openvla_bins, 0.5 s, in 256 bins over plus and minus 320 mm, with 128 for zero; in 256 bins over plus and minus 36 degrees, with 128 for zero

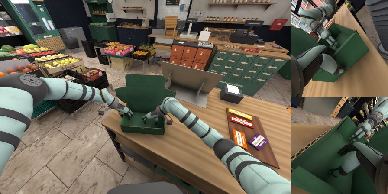R 32 168 624, -1 73 68, -99 -11 10, 57, tips 13 4 104, 18 73 105, 3 75 105. L -123 134 630, 7 74 67, -99 0 11, 20, tips 13 -24 104, 17 -57 105, 3 -57 105. Base. Camera 1418, 1 -74 -67

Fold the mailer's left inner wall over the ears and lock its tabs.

128 128 128 128 128 128 168 128 128 128 128 128 128 128 127 128 127 128 128 126 129 127 14 128 126 127 128 130 127 128 129 127 128 128 128
